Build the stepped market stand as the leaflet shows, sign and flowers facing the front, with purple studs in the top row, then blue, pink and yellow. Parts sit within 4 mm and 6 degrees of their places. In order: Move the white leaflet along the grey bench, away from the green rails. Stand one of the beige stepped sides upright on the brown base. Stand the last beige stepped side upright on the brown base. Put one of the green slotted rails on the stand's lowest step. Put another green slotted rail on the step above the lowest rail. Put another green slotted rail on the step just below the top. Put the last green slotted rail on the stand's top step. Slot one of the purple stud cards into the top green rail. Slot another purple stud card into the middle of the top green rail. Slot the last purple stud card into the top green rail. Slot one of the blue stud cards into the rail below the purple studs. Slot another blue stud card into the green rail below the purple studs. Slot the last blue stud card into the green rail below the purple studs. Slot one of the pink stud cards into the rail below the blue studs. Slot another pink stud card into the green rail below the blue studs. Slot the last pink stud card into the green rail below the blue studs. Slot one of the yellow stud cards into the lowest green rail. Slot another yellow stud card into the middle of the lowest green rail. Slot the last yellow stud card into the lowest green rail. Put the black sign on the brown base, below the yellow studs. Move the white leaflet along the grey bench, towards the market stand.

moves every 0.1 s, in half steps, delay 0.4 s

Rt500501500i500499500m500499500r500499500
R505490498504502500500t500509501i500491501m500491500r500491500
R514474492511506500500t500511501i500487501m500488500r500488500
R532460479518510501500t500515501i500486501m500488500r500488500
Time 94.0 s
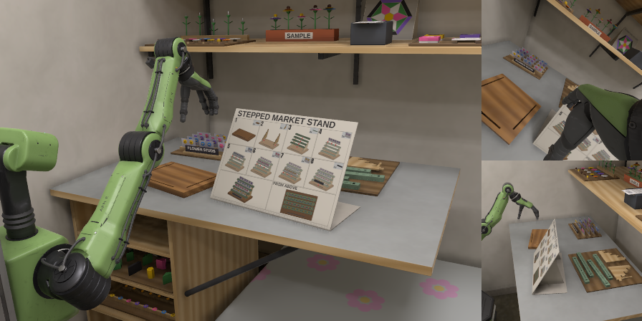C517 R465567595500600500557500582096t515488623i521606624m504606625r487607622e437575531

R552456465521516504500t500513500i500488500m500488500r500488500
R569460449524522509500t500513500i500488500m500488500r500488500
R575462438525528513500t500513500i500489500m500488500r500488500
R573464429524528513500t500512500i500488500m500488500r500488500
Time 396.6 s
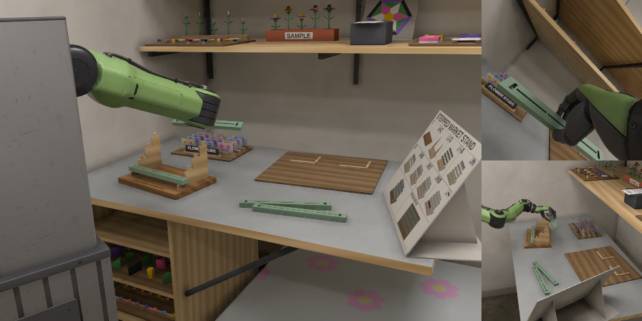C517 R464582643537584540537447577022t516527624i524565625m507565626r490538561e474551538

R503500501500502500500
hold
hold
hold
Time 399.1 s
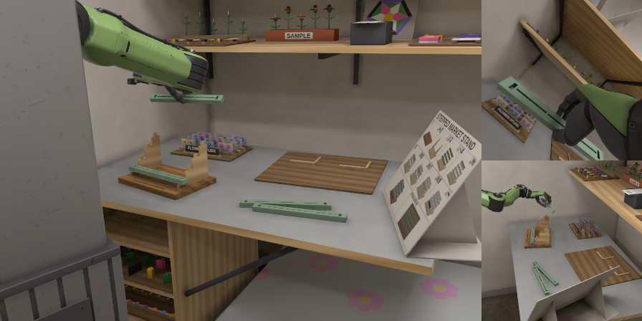C517 R451561645534584542531447579022t516527624i524565625m507565626r490538561e467529542

R438568477462516514500
R423570482458514519500
R426580492463516523500
R443590500468518525500
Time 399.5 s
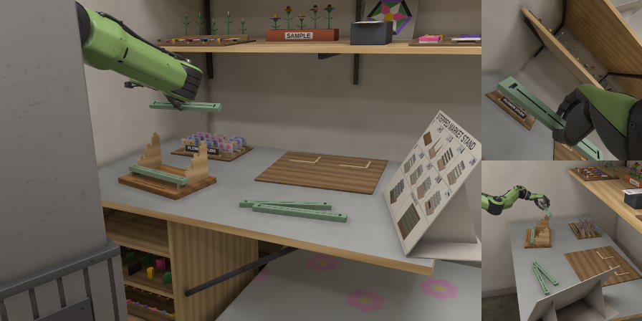C517 R448568642534589532539456581022t516527624i524565625m507565626r490538561e462536542

R474584500478516518500
R496568498490514511500
R507546496497510507500
R506528499
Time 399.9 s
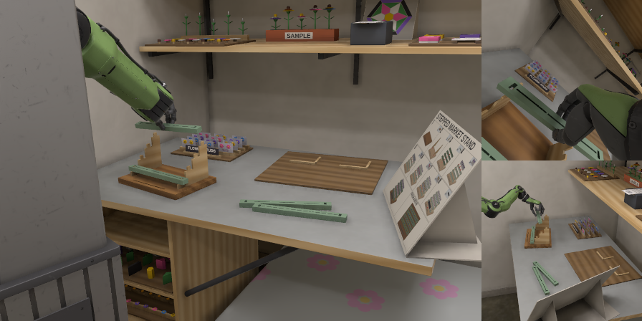C517 R433585637522597501553487584022t516528624i524565625m507565626r490538561e440547548

R503514501
hold
hold
hold
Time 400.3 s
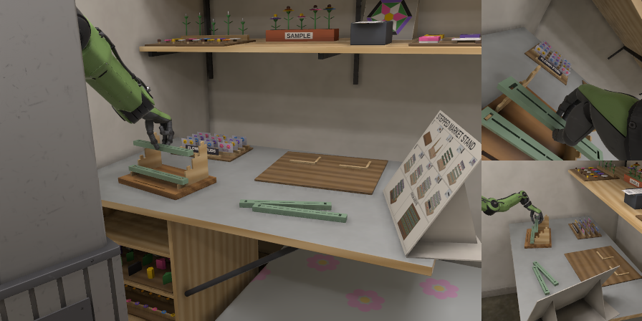C517 R430601636511599488562502578022t516528624i524565625m507565626r490538561e430548551

hold
hold
R500498500500500500500
hold
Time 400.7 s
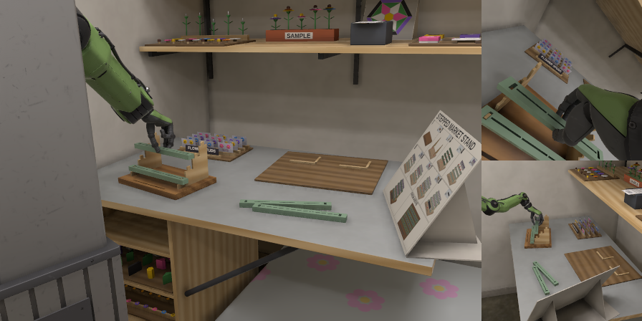C517 R430603636511599488562503578022t516528624i524565625m507565626r490538561e429548550

hold
R500494500
R499492503502500499500
R499492503
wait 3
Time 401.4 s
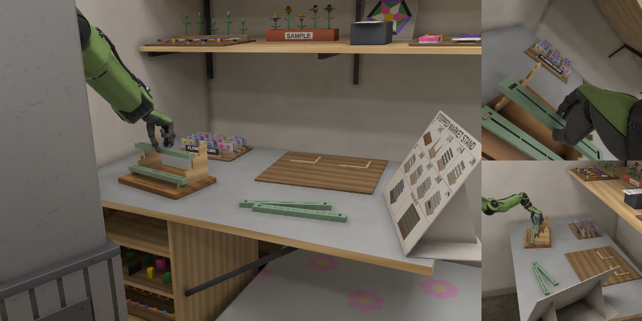C517 R430602636511599488562502578022t516528624i524565625m507565626r490538561e429548550

R499504498
R499518498e500518500
R500534500e500536500
R498540501e500542500
R499534503e500536500
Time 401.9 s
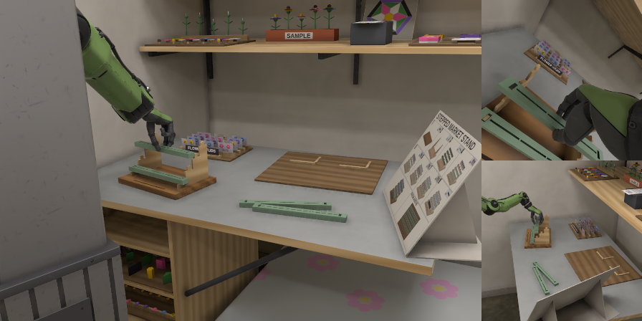C517 R430601637511599489562502578022t516528624i524565625m507565626r490538561e430548551

R500520500e500522500
Re500506500
hold
hold
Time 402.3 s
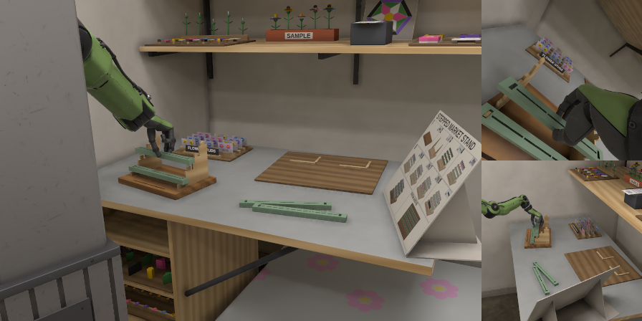C517 R430608637511599489562502578022t516528624i524565625m507565626r490538561e430554550

hold
hold
R500504500
R500512500e500512500
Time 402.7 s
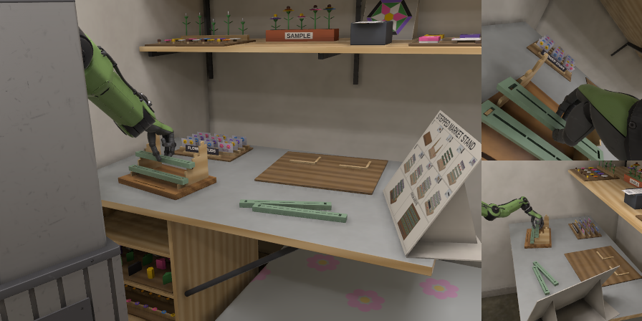C517 R430610637511599489562502578022t516527624i524565625m507565626r490538561e430557551

R498518501e500520500
R498514501
hold
R501502497500500500500
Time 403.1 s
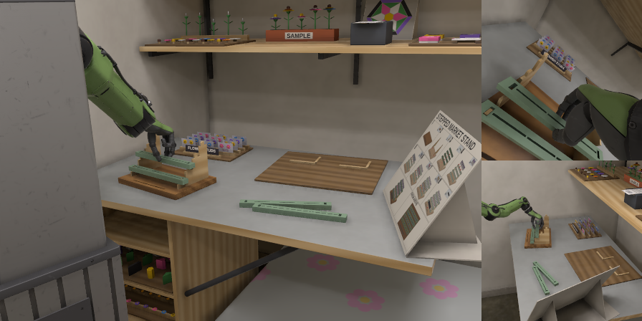C517 R430611637511599489562502578022t516527624i524565625m507565626r490538561e430557550

hold
R500502500
hold
Rt500504500i500498500m500498500
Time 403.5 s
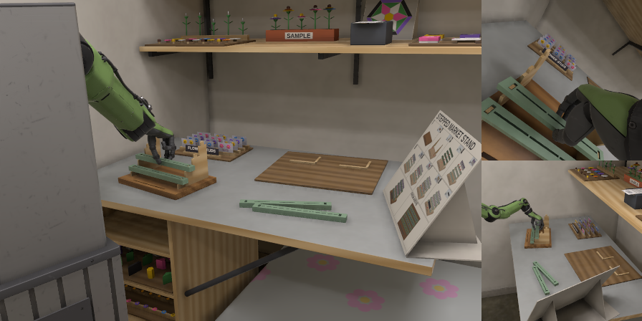C517 R430613637511599489562502578022t515527624i524565625m507565625r490538561e430560551

R500504500t500501500i500499500m500499500
Rt500498500i500502500m500502500
Rt500497500i500503500m500503500
Rt500496500i500504500m500504500
hold
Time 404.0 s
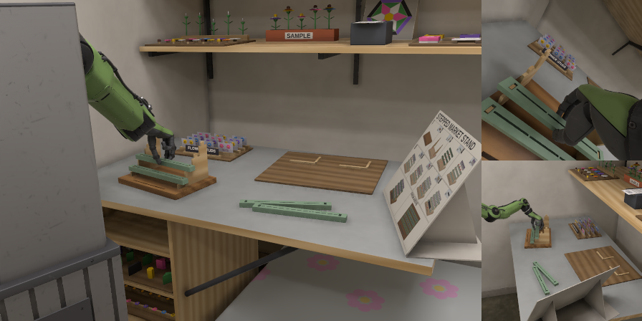C517 R430613637511599489562502578023t515527625i524565625m507565626r490538561e430560551

Rt500499500i500502500m500503500r500501502
Ri500502500r500501504
hold
Rr500501503
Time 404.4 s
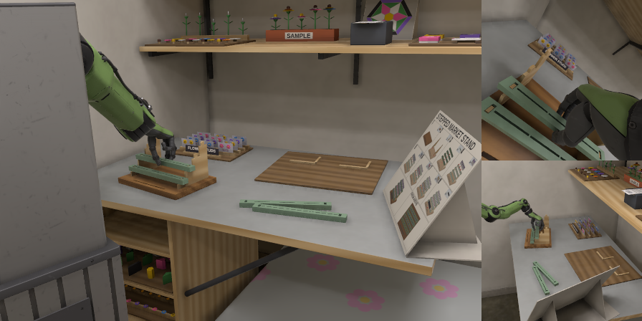C517 R430614637511599489562502578030t515524625i524568625m507568626r490538561e430560550

hold
hold
R500494500i499500500
R500482500e500484500
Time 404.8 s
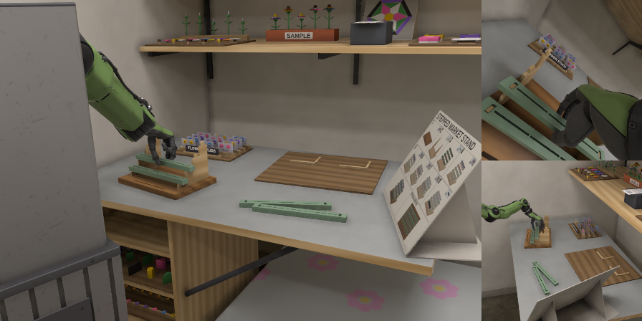C517 R430614637511599489562502578032t515523625i524570625m507571626r490539565e430560550

R500468500e500468500
R499462498e500462500
R499470498e502470499
Re500486500
hold
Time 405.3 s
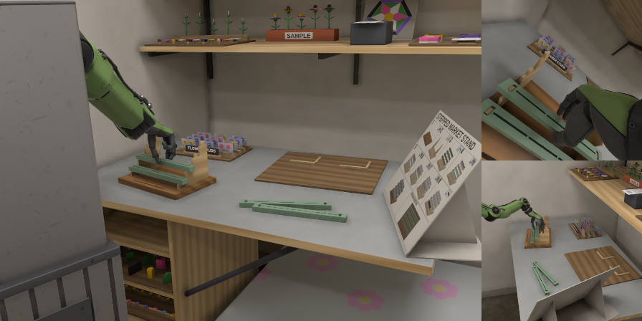C517 R430611637511599489562502578033t515523625i523571625m507571626r490540566e430559551

hold
hold
hold
R499494498
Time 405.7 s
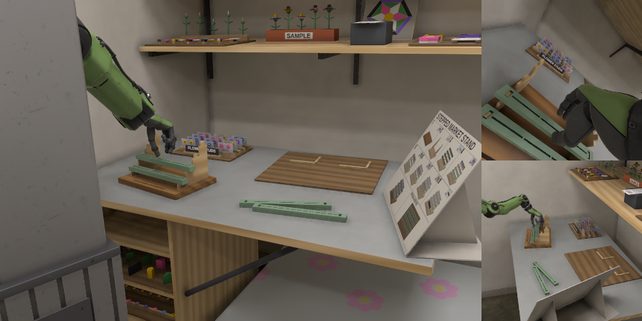C517 R430606637511599489562502578033t515523625i523571625m507571626r490540566e430552551

R500482500e502482499
R502466499e500466500
R502452499e502456499
R501446497e503456501
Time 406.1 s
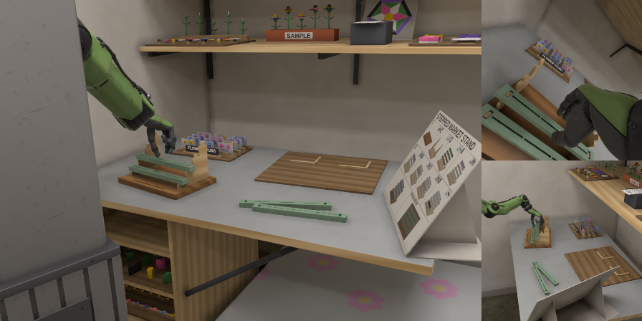C517 R430606637511599489562502578033t515523625i523571625m507571626r490540566e430553551

R499450498e500456500
R500454500e500456500
R500462500e500458500
R500472500e499462498
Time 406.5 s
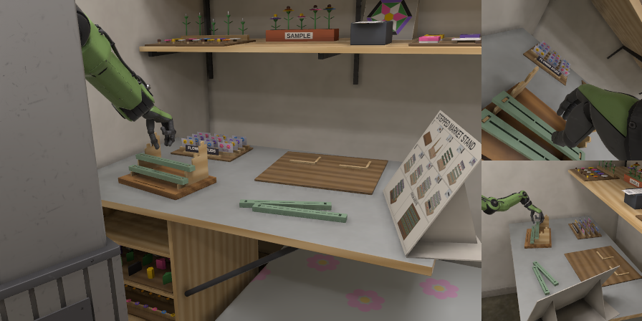C517 R430598637511599489562501578033t515523625i523571625m507571626r490540566e430546551

hold
hold
hold
hold
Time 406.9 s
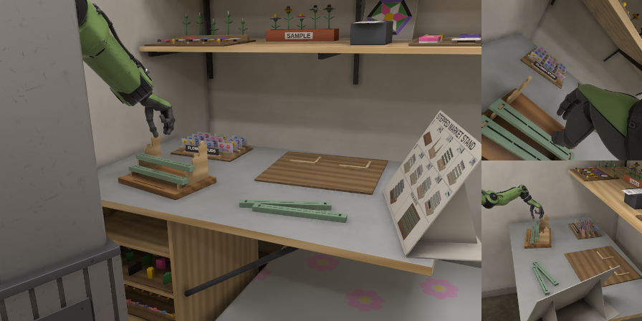C517 R430588637511599489562502578033t515523625i523571625m507571626r490540566e430536551

hold
R522494501503504498500i500499500m500499500
R549492502506510494500
R575494503507514493500
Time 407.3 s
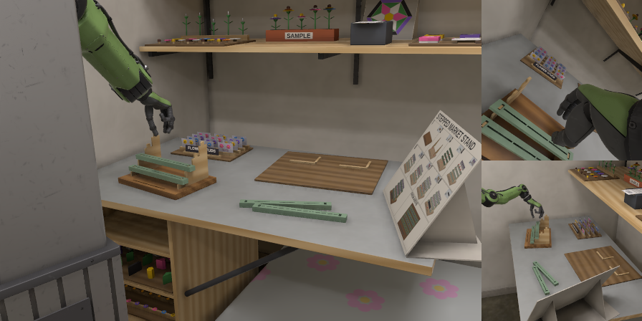C517 R430588637511599489562502578033t515523625i523571625m507571626r490540566e430534550

R591494502512518493500
R607490501515520490500
R617490498517520489500
R621492493519520488500
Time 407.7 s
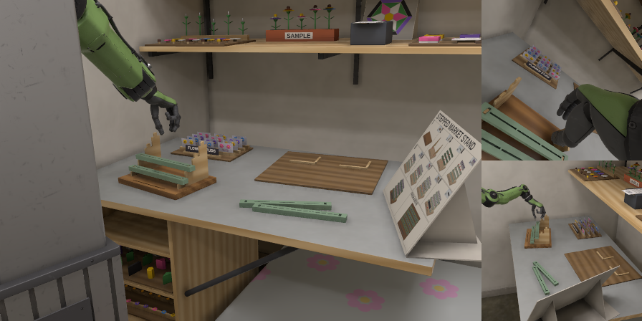C517 R437587637513599491566498575032t515523625i523570625m507570626r490540566e432533550

R620496488520518487500
R620500484519512486500
R619506480518508487500
R618516473519502488500
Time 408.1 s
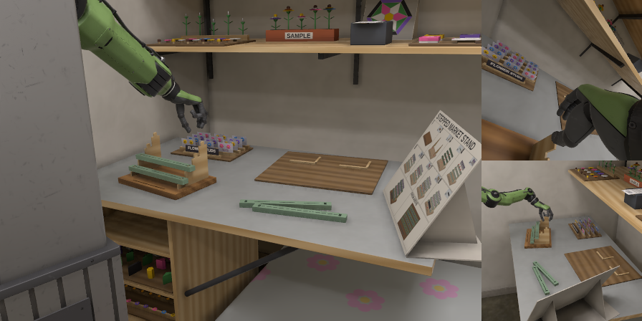C517 R462585638520598500576485563032t515523625i523570625m507570626r490540566e442531549

R613526465517496489500
R605540453511488491500
R597548444506482494500
R588556433501478497500
